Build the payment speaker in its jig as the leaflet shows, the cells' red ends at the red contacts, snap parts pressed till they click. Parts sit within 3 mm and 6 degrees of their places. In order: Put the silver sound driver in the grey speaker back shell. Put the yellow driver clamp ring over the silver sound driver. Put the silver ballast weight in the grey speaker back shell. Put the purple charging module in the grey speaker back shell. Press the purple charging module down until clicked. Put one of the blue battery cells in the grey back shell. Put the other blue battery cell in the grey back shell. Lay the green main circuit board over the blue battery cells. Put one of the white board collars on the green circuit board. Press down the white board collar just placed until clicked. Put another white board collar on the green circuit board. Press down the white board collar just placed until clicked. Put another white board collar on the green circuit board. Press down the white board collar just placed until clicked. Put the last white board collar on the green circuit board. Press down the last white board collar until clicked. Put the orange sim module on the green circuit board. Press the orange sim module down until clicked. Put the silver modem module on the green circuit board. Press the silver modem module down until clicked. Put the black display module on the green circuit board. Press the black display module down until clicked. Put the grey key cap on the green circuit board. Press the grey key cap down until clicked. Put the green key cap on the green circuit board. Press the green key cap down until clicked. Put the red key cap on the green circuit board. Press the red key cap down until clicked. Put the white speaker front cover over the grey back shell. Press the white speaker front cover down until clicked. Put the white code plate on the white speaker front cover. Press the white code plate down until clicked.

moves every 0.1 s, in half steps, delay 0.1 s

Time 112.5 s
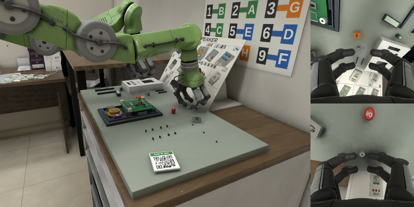C522 R538574433515598513434500575020t518482631i518518631m482518631r482482630e463511383 L489554466515598514434500575031t519524631i518477631m482476631r482524631e406516445

hold
hold
Rt500503500i500497500m500497500r500502500
Rt500505500i500495500m500495500r500504500
Rt500505500i500495500m500495500r500504500
Rt500504500i500495500m500495500r500504500
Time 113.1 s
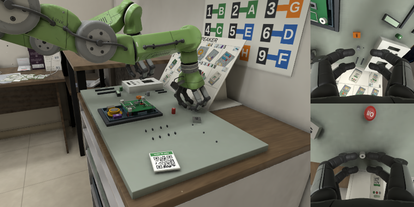C522 R538575433515598513434500575014t518485631i518515631m482515631r482484630e463511383 L488554466515598514434500575031t519524631i518477631m482476631r482524631e406516445

Rt500503500i500495500m500495500r500504500
Rt500503500i500495500m500495500r500504501
Rt500498500i500500499m500495500r500504501
Rm500495500r500505500
Rm500495500r500505500
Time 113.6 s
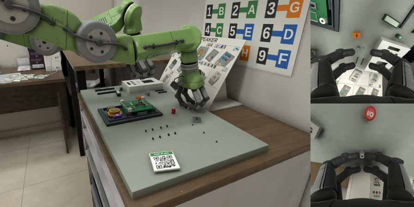C522 R538575433515598513434500575010t518487631i518512631m482508631r482490631e463511383 L488554466515598514434500575031t519524631i518477631m482476631r482524631e406516445

Rr500506500
Rt500504498i500495498m500497497r500503497
Rt500507497i500491496m500493495r500507495
Rt500509496i500488495m500490493r500510493
Ri500490495r500509494
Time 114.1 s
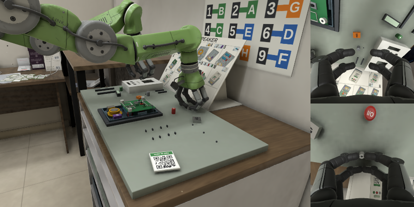C522 R538575433515598513434500575007t518488630i518511630m482505630r482493630e463511383 L488554466515598514434500575031t519524631i518477631m482476631r482524631e406516445

Ri500489495
Ri500489494
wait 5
R496494498
R496486498
R496474498
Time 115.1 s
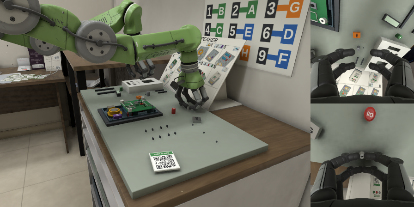C522 R538574432515598513434500575006t518489630i518511630m482505630r482494630e463511383 L488554466515598514434500575031t519524631i518477631m482476631r482524631e406516445

R486460496
R469450489
R444450480
R422456475
R401474468
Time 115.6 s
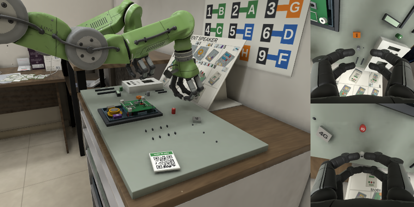C522 R528562429516598513434500575006t518489630i518511630m482505630r482494630e454517379 L489554466515598514434500575031t519524631i518477631m482476631r482524631e406516445

R392490466
R398504468e426532464 Le503502500
R419512475
R446514484 L500498500
R469514489
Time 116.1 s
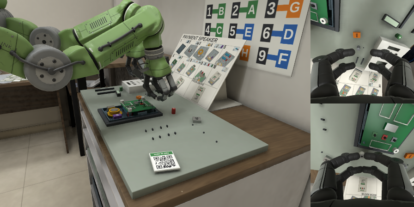C522 R506563421516598513434500575006t518489630i518511630m482505630r482494630e437525369 L488554466515598514434500575031t519524631i518477631m482476631r482524631e406516445

R486506496498498501500
hold
hold
hold
hold
hold
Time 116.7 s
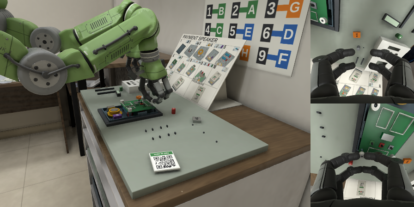C522 R504564421515598513434501575006t518489630i518511630m482505630r482494630e436526369 L489554466515598514434500575031t519524631i518477631m482476631r482524631e406516445

R499500498
hold
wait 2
R496500498503500500500
R496504498504500499500
R498508497
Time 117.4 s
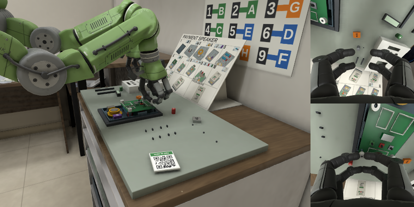C522 R504564421515598514434500575006t518489630i518511630m482505630r482494630e435527368 L489554466515598514434500575031t519524631i518477631m482476631r482524631e406516445

R499510498
R499510498502502499500
R497510500t500505498i500491495m500493496r500507496
R497508500t500502500i500497499m500497499r500503499
R500504500t500499500i500501500m500501500r500499500
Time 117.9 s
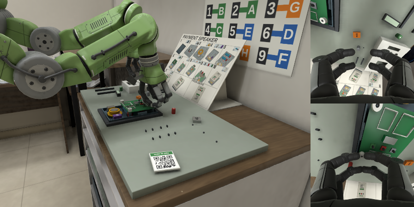C522 R504567420516598515434499575006t518488631i518511630m482505630r482494630e434528367 L489554466515598514434500575031t519524631i518477631m482476631r482524631e406516445

R499502498t500499499
Rt500498499i500502500m500502500r500498500
Rt500498500i500502500m500502500r500498500
Rt500495500i500505500m500507500r500493500
Rt500496500i500506500m500509500r500493500
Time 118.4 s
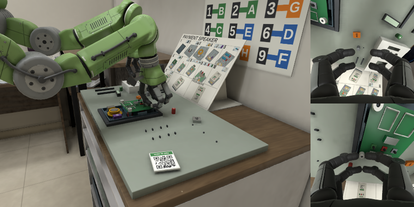C522 R504568420516598515434499575013t518485630i518514630m482509630r482490630e434528367 L489554466515598514434500575031t519524631i518477631m482476631r482524631e406516445

Rt500499500i500506500r500494500
Ri500506501
R498492501
R498486501
R498480501i500500501
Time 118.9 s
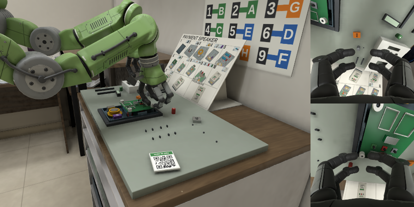C522 R504566421516598515434499575020t518484630i518520630m482516630r482484630e435528367 L489554466515598514434500575031t519524631i518477631m482476631r482524631e406516445

R497482500t500504500i500498500m500497500r500503500
R499488498t500506500i500495500m500495500r500505500
Rt500505500i500495500
R500498500498500501500t500503500i500495500m500495500r500505500
R501500502t500503500i500495500m500495500r500505500
